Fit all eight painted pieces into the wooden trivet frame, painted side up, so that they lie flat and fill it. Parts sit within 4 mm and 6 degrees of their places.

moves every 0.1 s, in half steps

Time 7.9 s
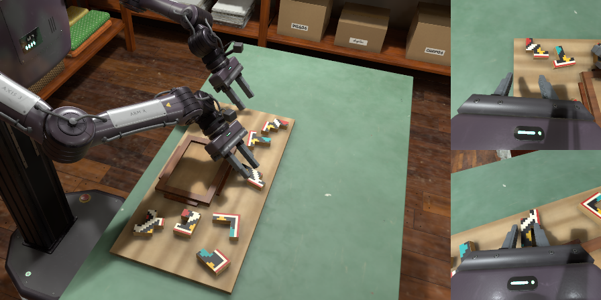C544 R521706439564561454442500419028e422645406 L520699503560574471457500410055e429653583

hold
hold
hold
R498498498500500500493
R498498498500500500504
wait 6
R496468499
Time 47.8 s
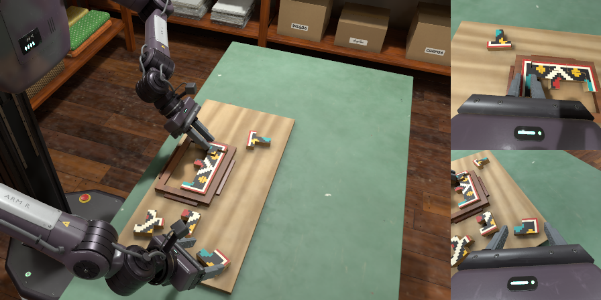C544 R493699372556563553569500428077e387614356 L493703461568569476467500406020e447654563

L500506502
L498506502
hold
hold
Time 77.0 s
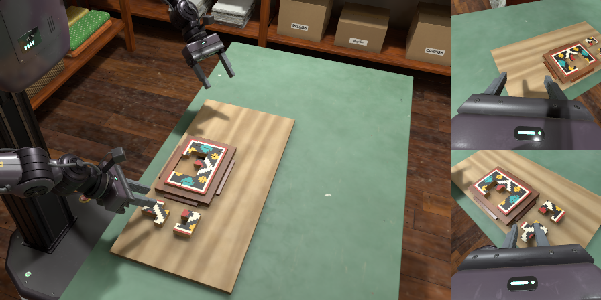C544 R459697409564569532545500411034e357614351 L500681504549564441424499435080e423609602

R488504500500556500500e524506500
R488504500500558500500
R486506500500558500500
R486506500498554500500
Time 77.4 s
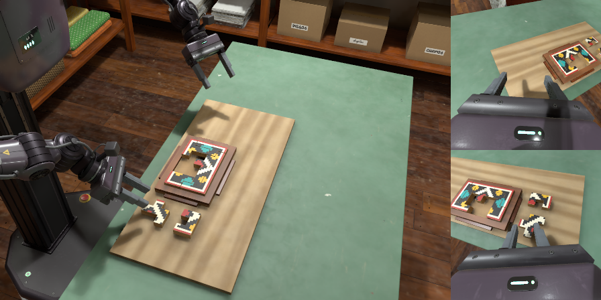C544 R456698410572570499497501400034e364617351 L500681504549564441424500435080e424609602

R486504498498550500500
R490500498498538498500
R492500499500524498500
R494502499500514500500
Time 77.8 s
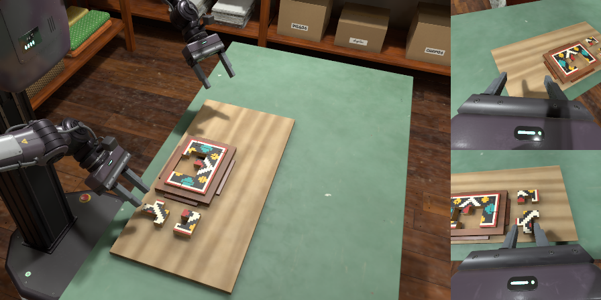C544 R455699410569569478469500405034e373622353 L500681504549564441424499435080e423609602

hold
hold
hold
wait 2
R496500499
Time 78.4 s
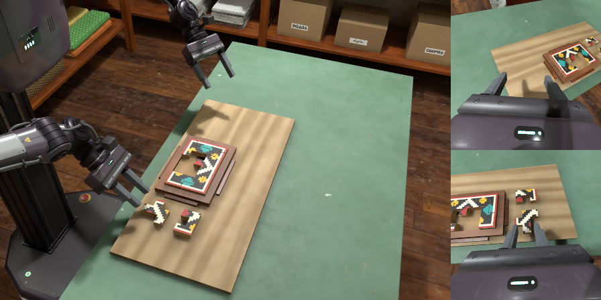C544 R454699410568569476467500406034e373624353 L500681504549564441424499435080e423609602

R495500497
hold
hold
hold
R504516497
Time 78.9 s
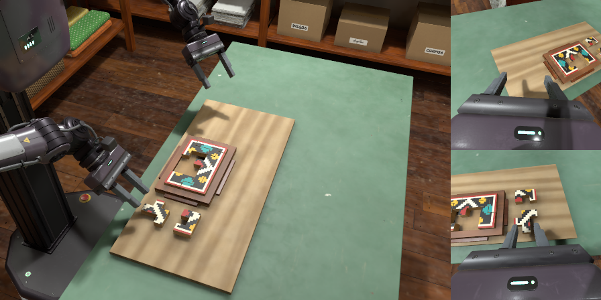C544 R454699409568569476467500406034e373623353 L500681504549564441424499435080e423609602

R511530494
R515534494
R512530496
R506518497
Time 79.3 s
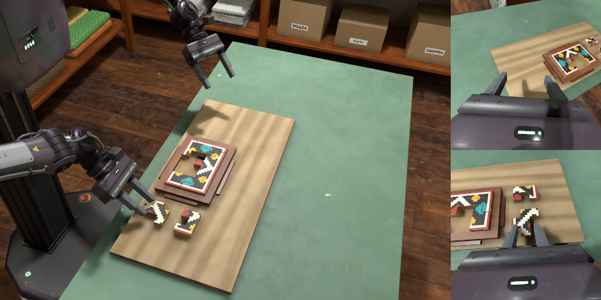C544 R457705408568570476467500406034e378624354 L500681504549564441424499435080e423609602

hold
hold
R496498501500500500482
R496500501
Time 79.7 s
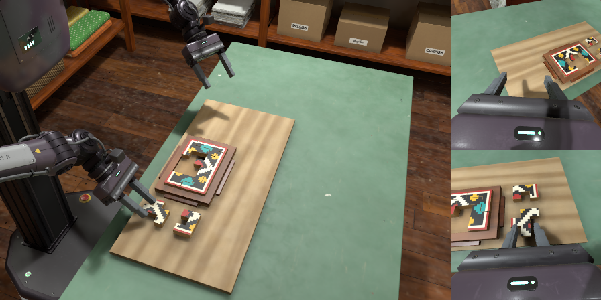C544 R458707408568569476467500406034e378624354 L499681504549564441424500435080e423609602

hold
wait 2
R498500500
R498500500500500500493
R498500500500500500504
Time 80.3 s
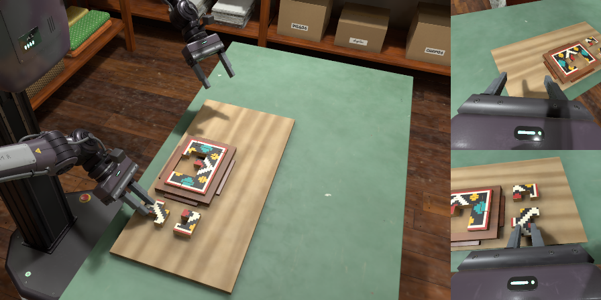C544 R457707408568570476467500406020e379624355 L500681504549564441424499435080e423609602

hold
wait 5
R498470500
R500442502500496500500
R508442515500478498500
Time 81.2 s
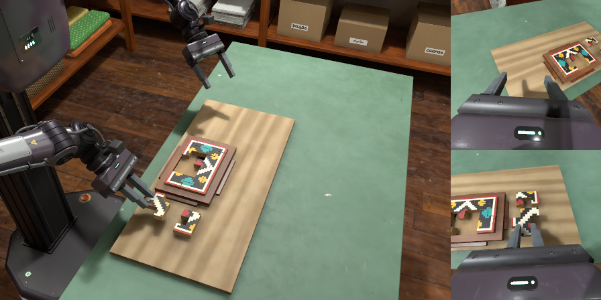C544 R458699409568570478470500405020e375624354 L500681504549564441424499435080e423609602

R521458531500458500500
R531474544500448500500
R531490548500442500500
R531498548500440498500e508482499
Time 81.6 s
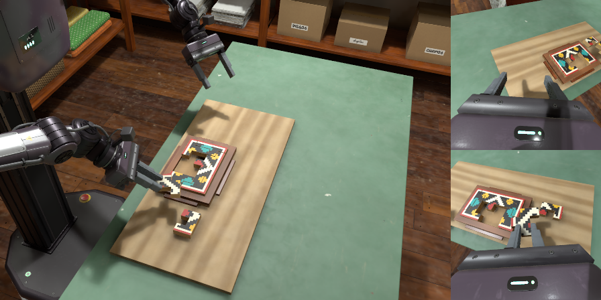C544 R465695419571570507510499401020e373619352 L500681504549564441424499435080e423609602

R529496548502440498500
R528496550502440500500
R526496549500440500500
R525496547500440500500
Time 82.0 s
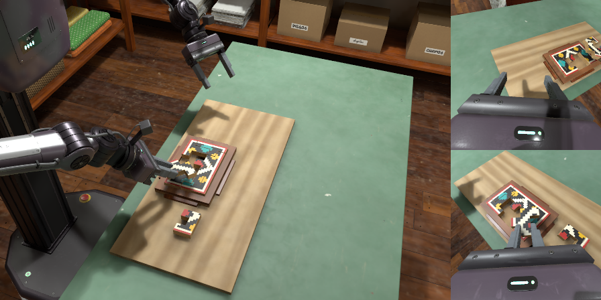C544 R471695428563569534548500412020e378617353 L500681504549564441424500435080e423609602

R523496547500440500500
R521496547500440500500
R521496545500440500500
R519498544500444500500e576488533
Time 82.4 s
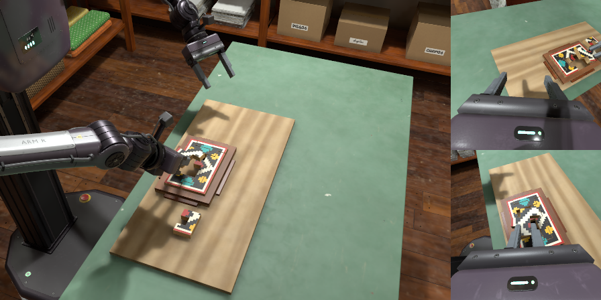C544 R477694439538570561585499447020e390615357 L500681504549564441424500435080e423609602

R516502538500450500500e572484538
R509516523500466500500e555496532
R504528512500484500500e532512522
R496524503
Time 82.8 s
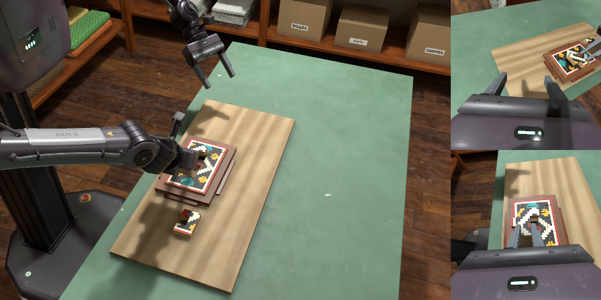C544 R479698444524570567594500467020e402614364 L500681504549564441424499435080e423609602

R496510499
hold
hold
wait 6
R498500498
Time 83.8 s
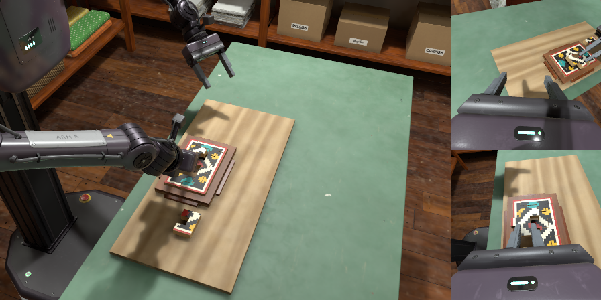C544 R479699444524570567594500467020e402615364 L500681504549564441424499435080e423610602

R498504498
R498506498
R498506498
R496508501
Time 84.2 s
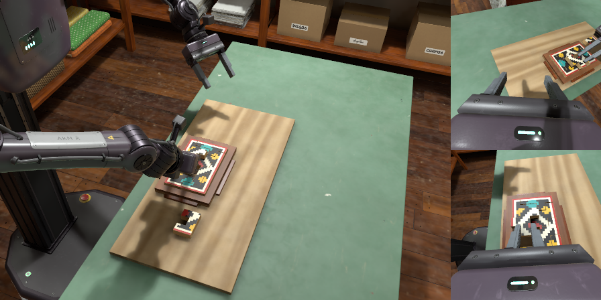C544 R479700444524570567594499467020e402616364 L500681504549564441424499435080e423610602

R496510501
R498508500
R498508498
R498508498
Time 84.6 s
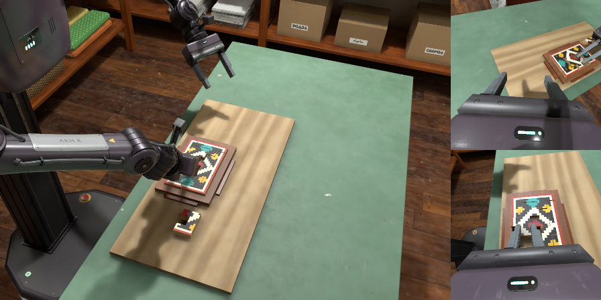C544 R479703444524570567594500467020e403617364 L500681504549564441424499435080e423610602

R498508500
R498506502500502500500
R498504500
R498502498
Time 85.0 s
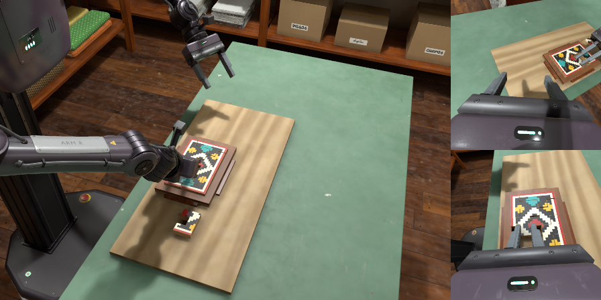C544 R479704444525570567594500466020e403618365 L500681504549564441424499435080e423610602

R498502498
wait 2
R498500500500500500510
R498500500500500500507
hold
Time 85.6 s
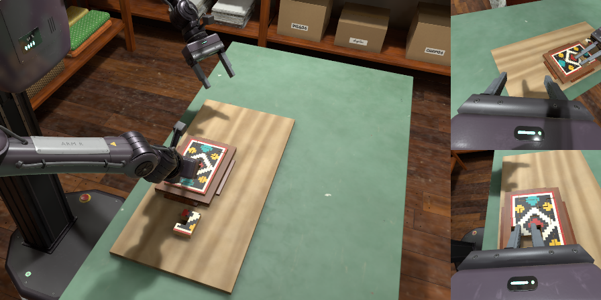C544 R479705444524570568594500466020e403618365 L500681504549564441424499435080e423610602

hold
hold
hold
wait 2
R495466493
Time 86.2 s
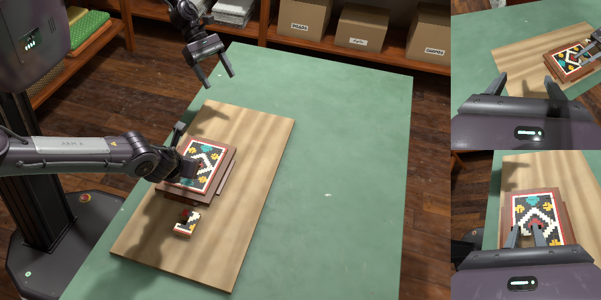C544 R479705444525570567594500466028e403618365 L500681504549564441424499435080e423610602

R495440479500500500506
R501452441502500498500
R504482402
R508500381504500499500
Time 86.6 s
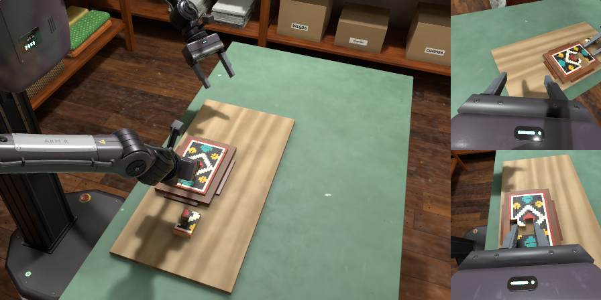C544 R479696432525569568594499466034e397613360 L499681504549564441424499435080e423610602

R510508375
R508510375502498500500
R507508384502498500500
R506506408502500500500
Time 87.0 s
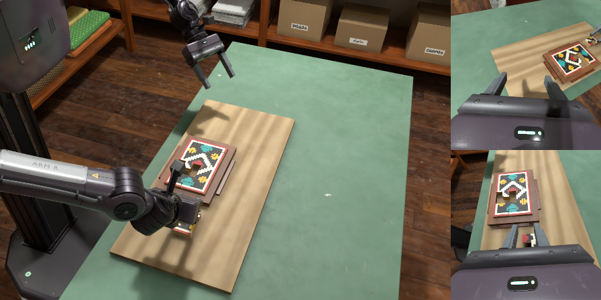C544 R482698405525567570594500467034e394613359 L500681504549564441424500435080e423610602

R503504437
R501502467
R500500486
R497500496
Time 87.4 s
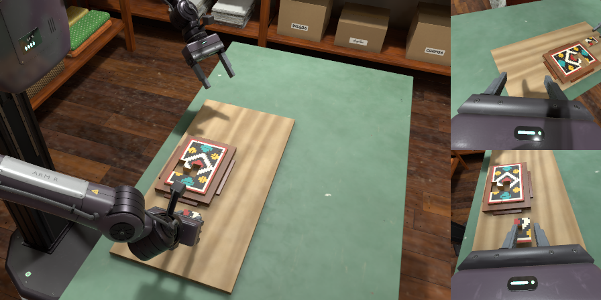C544 R483699396525567570594500466034e395613359 L500681504549564441424500435080e423610602

hold
hold
hold
R501512508
R504524514
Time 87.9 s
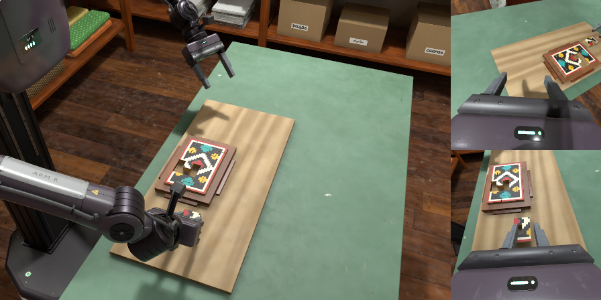C544 R483700396525567570594500466034e395613360 L499681504549564441424500435080e423610602

R504530516
R504526516502502498500 L498498500
R501516510
R496504503500500500500
